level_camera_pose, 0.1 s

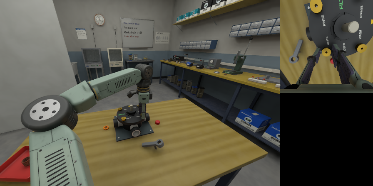R 17 352 466, 0 100 0, -8 0 100, 35. Base. Camera 468, 0 43 90, 100 0 0
R504588366500600500492500600035 B500500500

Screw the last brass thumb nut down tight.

R504588366500600500487500599019
